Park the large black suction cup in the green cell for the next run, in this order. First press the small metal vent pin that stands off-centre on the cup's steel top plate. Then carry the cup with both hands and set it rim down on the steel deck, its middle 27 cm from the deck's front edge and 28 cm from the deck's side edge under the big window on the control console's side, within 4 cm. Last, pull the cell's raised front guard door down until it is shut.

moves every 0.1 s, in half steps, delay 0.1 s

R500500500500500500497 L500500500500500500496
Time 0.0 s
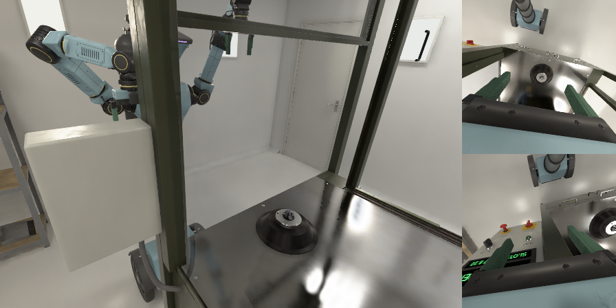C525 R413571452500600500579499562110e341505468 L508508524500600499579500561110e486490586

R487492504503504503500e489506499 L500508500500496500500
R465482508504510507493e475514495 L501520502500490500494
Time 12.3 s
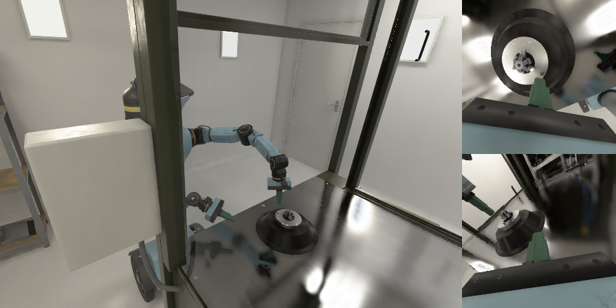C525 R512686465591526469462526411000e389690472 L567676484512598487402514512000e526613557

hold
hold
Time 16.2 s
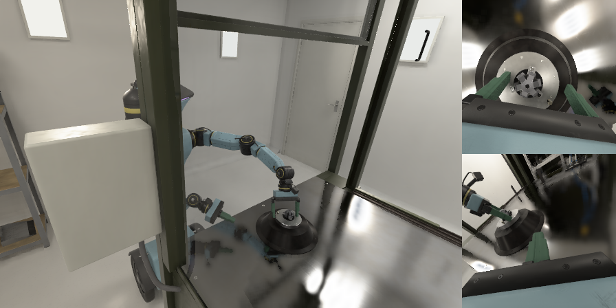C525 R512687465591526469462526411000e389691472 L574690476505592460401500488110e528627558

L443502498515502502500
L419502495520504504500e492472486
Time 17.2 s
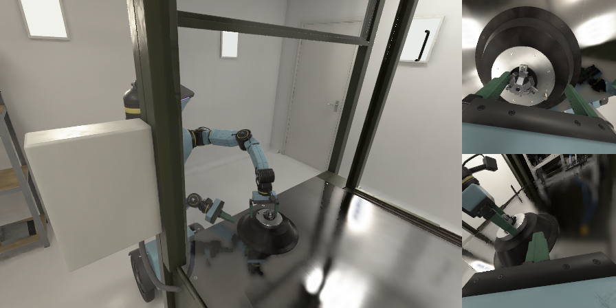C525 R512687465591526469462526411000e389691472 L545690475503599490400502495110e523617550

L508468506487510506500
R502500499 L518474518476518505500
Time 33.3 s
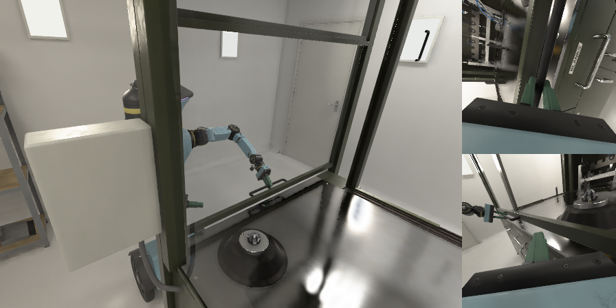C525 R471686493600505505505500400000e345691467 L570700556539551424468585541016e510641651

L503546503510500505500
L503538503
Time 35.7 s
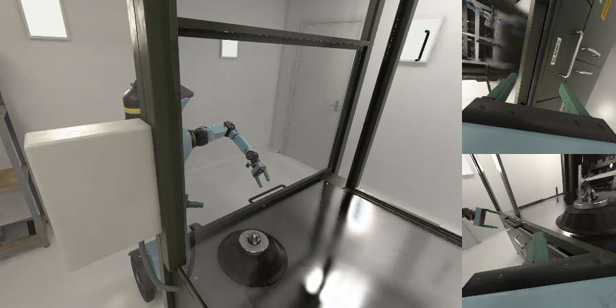C525 R471687493600505505505500400000e345691467 L562697572538556427465582545088e492640664

hold
L500500500
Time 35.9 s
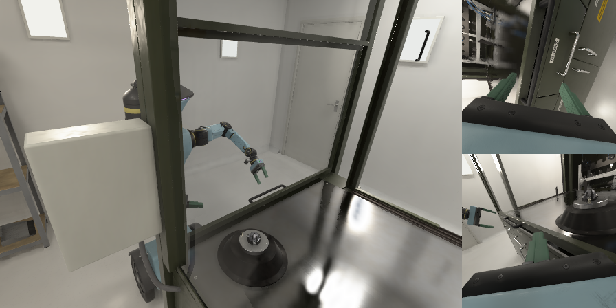C525 R471687493600505505505500400000e345691467 L560695574538556426465582545088e490641665

hold
hold
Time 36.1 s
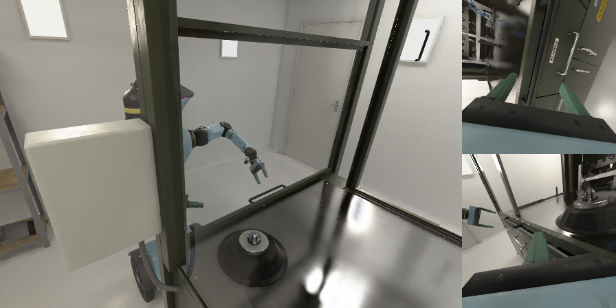C525 R471687493600505505505500400000e345691467 L561695574537556426465582545088e490641665

hold
hold
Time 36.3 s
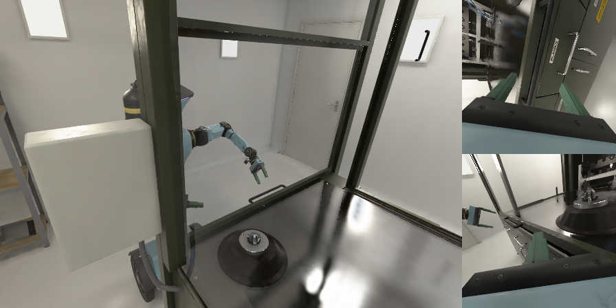C525 R471687493600505505505500400000e345691467 L560695574537556426465582545088e490641665

hold
hold
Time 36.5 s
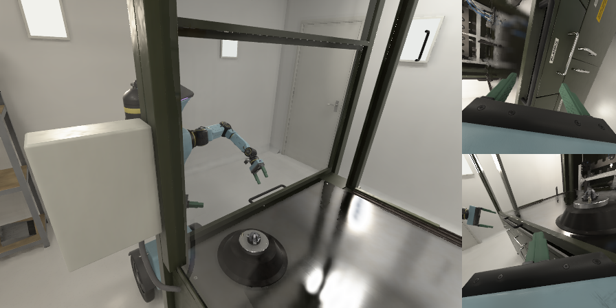C525 R471687493600505505505500400000e345691467 L560695574537556426465582545088e490641665

hold
hold
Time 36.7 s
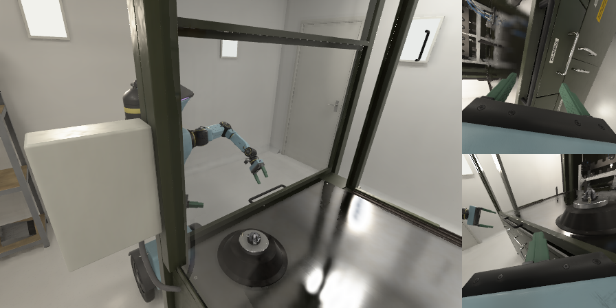C525 R471687493600505505505500400000e345691467 L561695574537556426465582545088e490641665

done
